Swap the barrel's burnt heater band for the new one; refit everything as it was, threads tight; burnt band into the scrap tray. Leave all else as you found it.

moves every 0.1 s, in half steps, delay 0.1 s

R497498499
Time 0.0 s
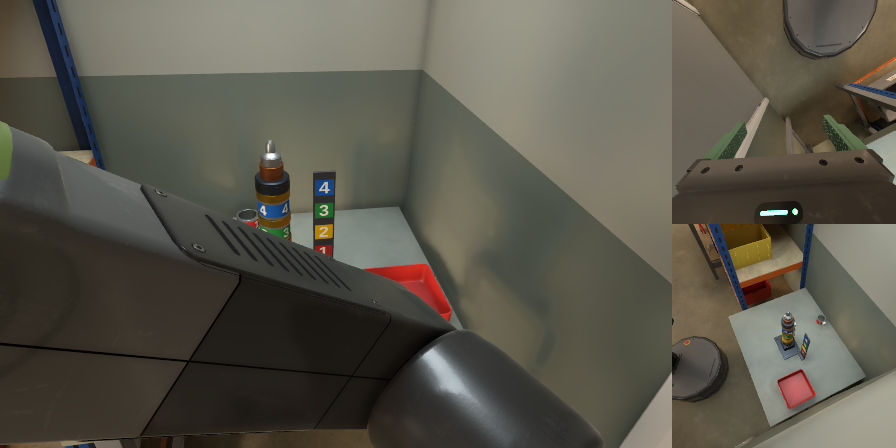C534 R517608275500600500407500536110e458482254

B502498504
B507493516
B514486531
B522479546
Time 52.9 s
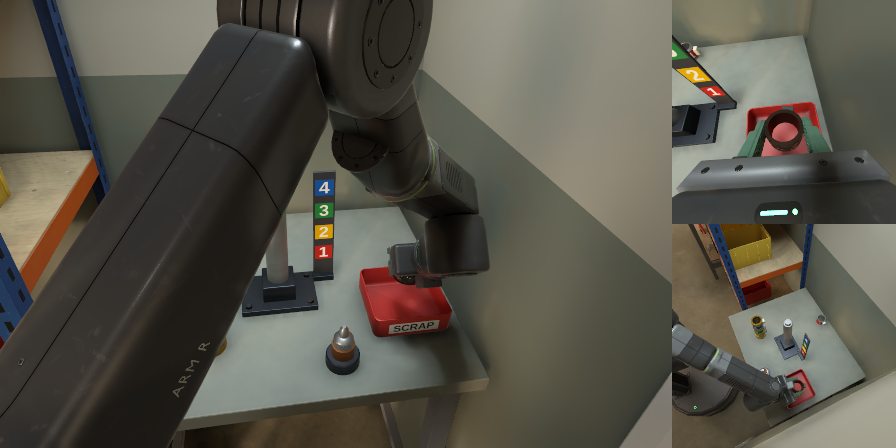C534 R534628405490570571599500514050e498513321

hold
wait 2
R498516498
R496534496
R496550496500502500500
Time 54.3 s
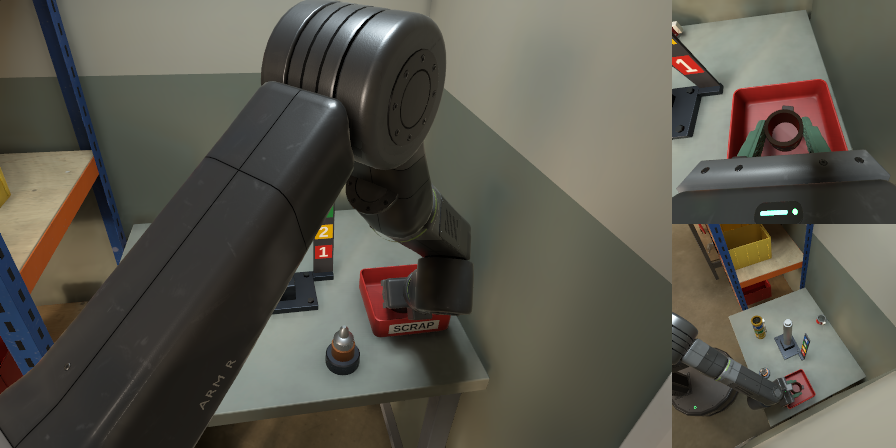C534 R533646404491570571599500513050e503524327

hold
hold
hold
hold
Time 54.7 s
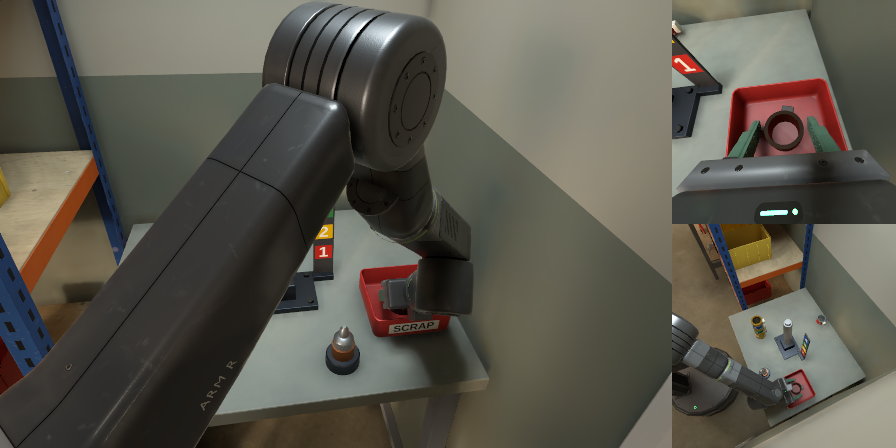C534 R534646404491570570599500513066e503525327

R498464498500500500506
R496430496500496500500
R484404493496482498500
R465400488492462498500
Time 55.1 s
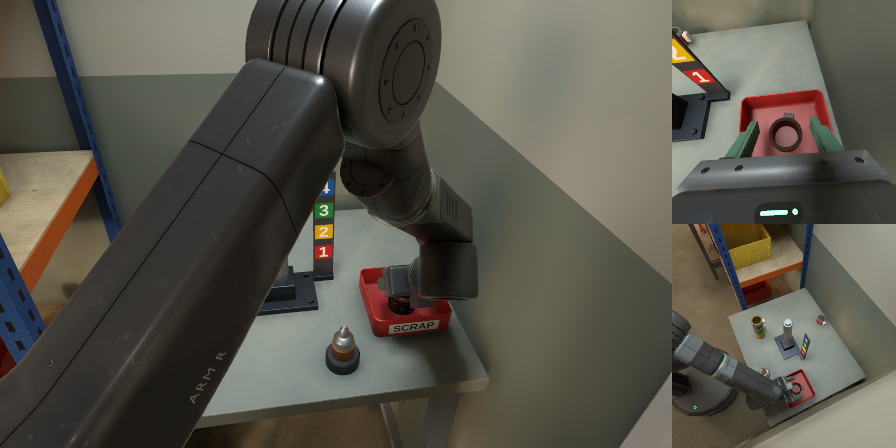C534 R533637404489571570599500516072e501520325

R439406482490434495500
R420418473486410493500
R414426465485398489500
R416428463487396487500
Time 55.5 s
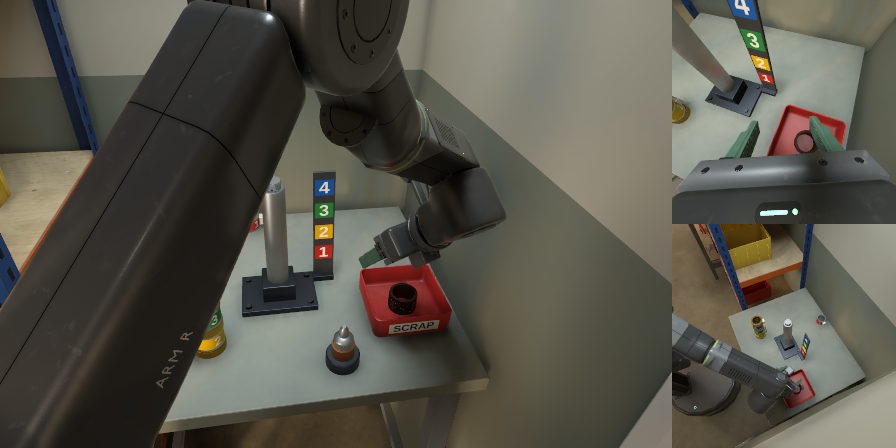C534 R520618400460577549578499563072e494510321

R417428461489394485500
R420430463491394483500
R426432467497394482500
R430434472501394482500
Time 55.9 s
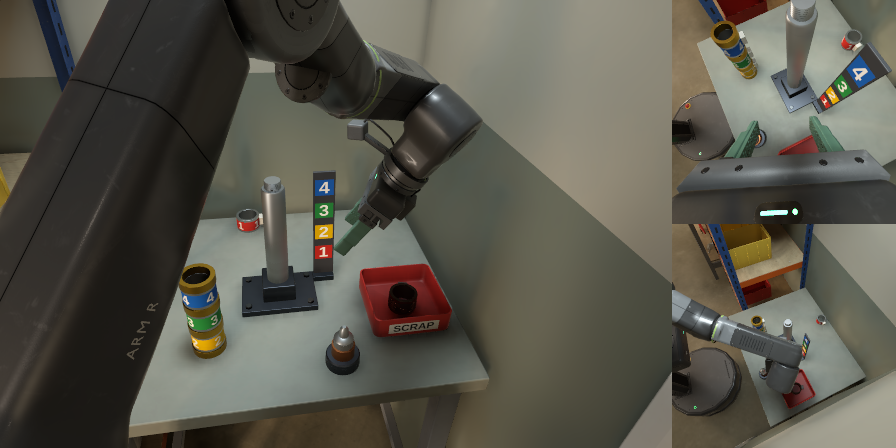C534 R503603392449586507512500599072e484506324

R437442480503394484500
R443446489505394486500
R450454499505394490500
R454458507507394492500
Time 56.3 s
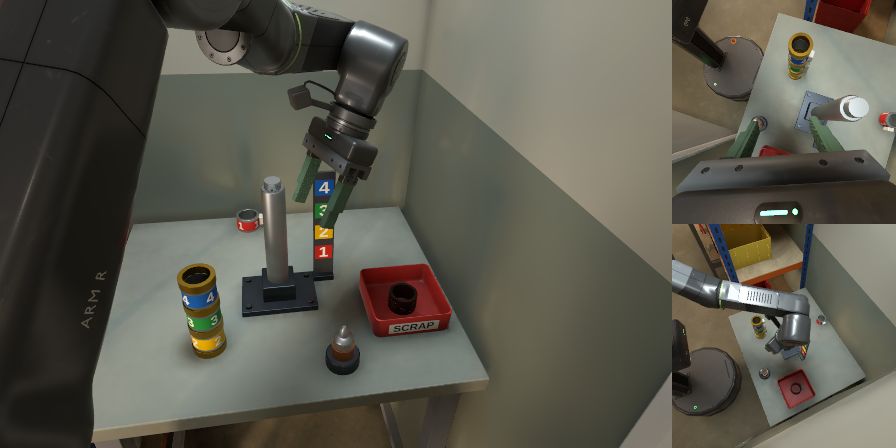C534 R491591389468591475438499579072e470503327

R459464513510394493500
R461464518510394495500
R463466522510394499500
R464468526510392501500
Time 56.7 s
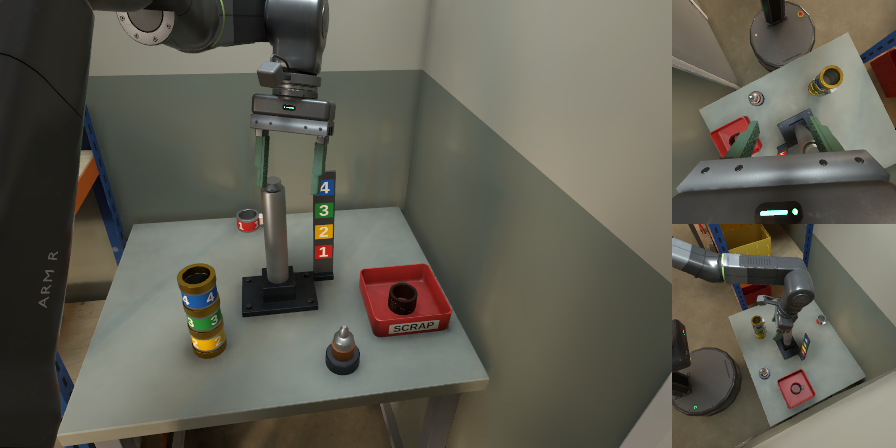C534 R482583393496594467401500511072e457501328

R464470528510392501500
R462470528508394502500
R460476533506394504500
R456486539504394504500
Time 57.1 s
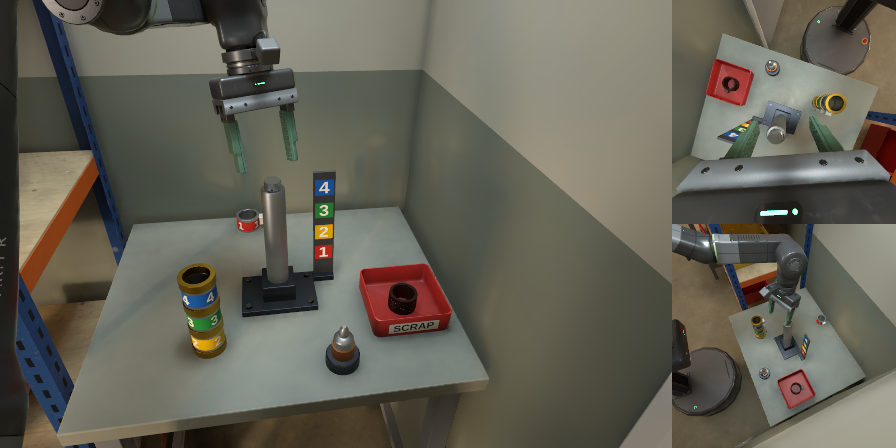C534 R474577399517596479422500437072e447497325

R453508549500394498500
R453530557498398492500
R458556563497418486500
R466576562499438480500
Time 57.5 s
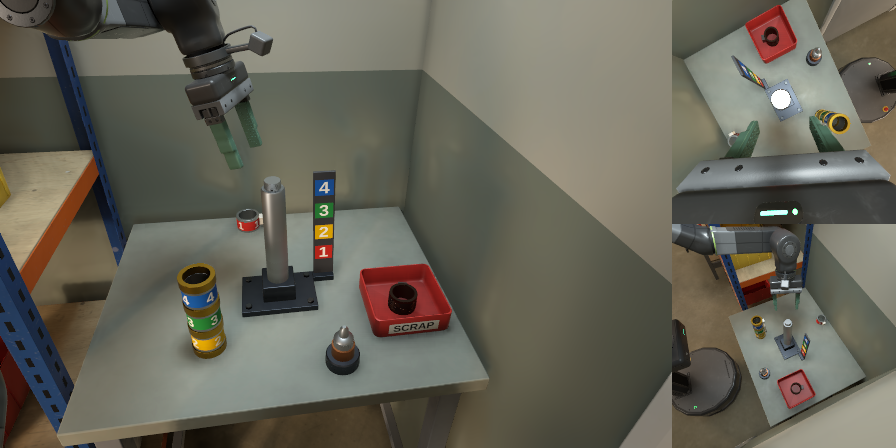C534 R465580411530595496487500401072e440497324

R472586562503452476500
R474588562505458476500
R474588562506462476500
R474590562508462475500
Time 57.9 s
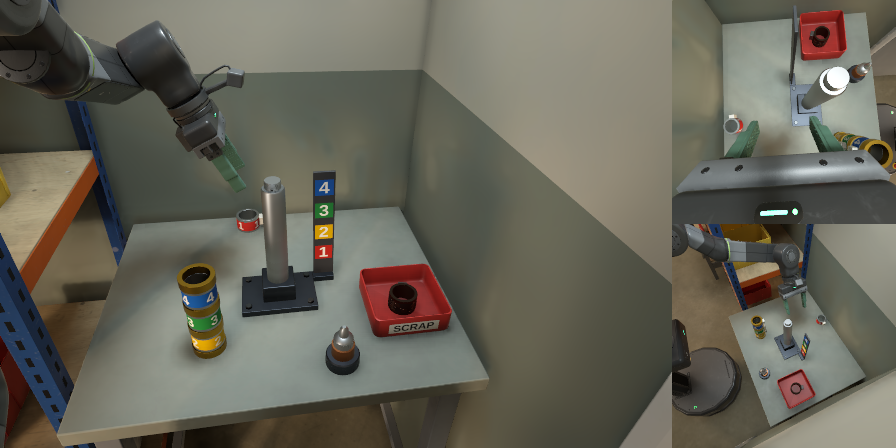C534 R458599425545589510523500403072e432507334

R472590562510460475500
R472588564513460477500
R472588564515462479500
R472588564517462479500
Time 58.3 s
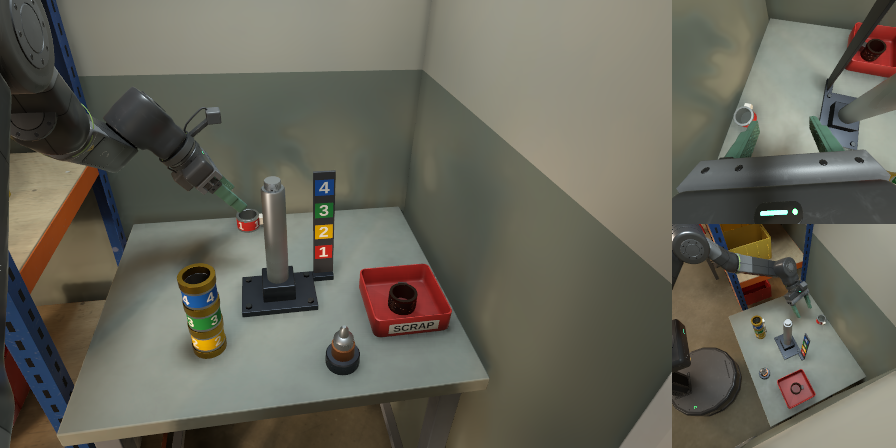C534 R452618439554579531550499414072e426520343

R472588564517460481500
R472584564517462483500
R475572554517468487500
R480556539515474491500
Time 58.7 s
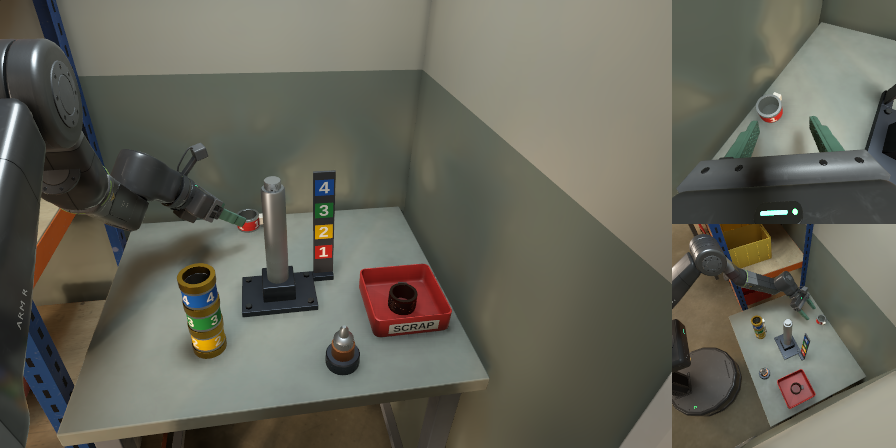C534 R445636452552566554572499431072e424537351

R489530521510484495500
hold
hold
hold
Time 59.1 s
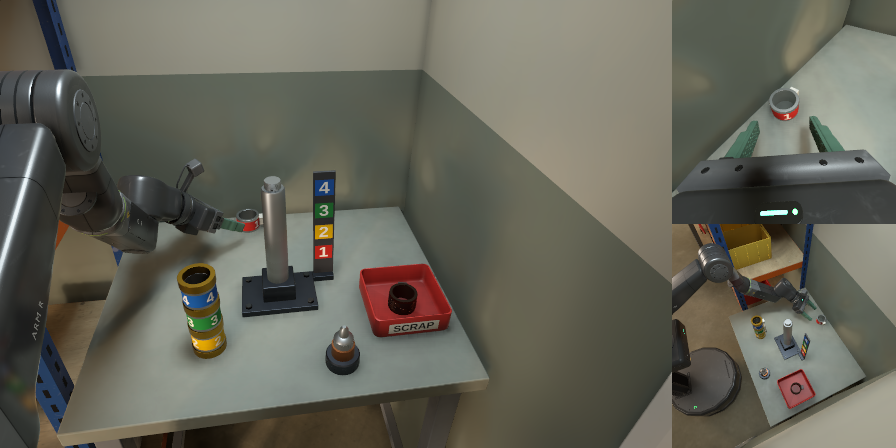C534 R443642456549562562579500438072e425544354

hold
hold
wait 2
R504498500
R506498500
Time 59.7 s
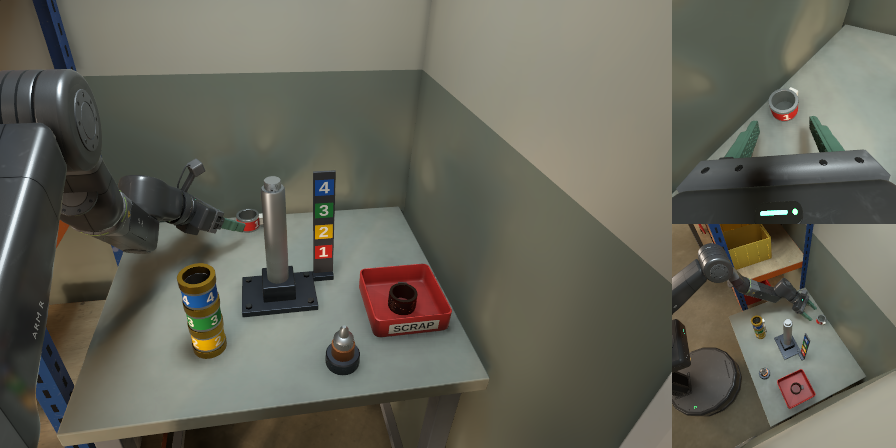C534 R443642456549562562579500438072e425544354

hold
hold
hold
R511504513
R524510527
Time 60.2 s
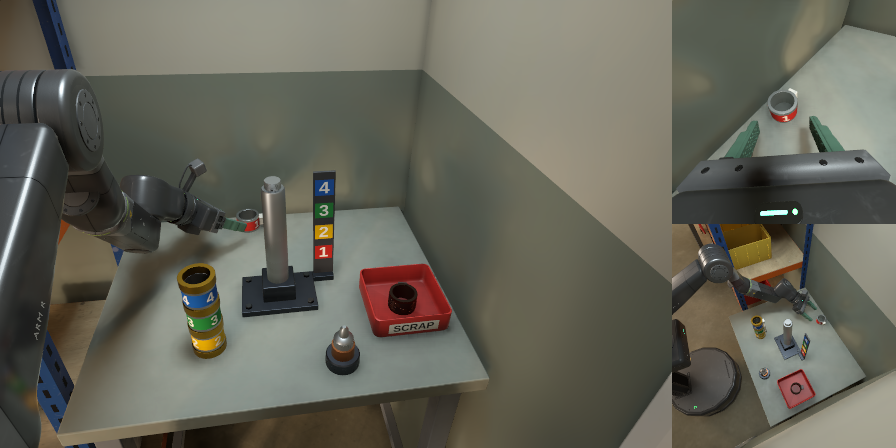C534 R444642457549562562579500438072e426544354

R530516534
R530514534
R528512532
R524510527500498500500
